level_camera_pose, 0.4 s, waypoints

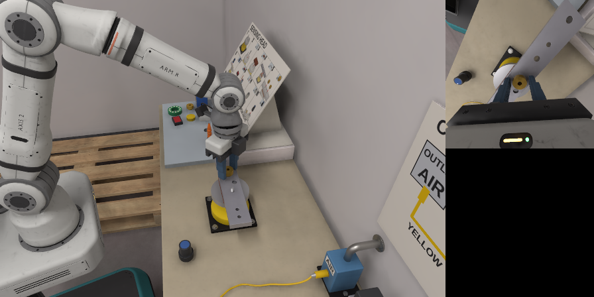R 5 554 601, 0 100 0, 62 -1 78, 37. Camera 673, -1 63 78, 100 2 0
R501639400500600500562499578037

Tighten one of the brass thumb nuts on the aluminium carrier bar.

R501639400500600500478500597037
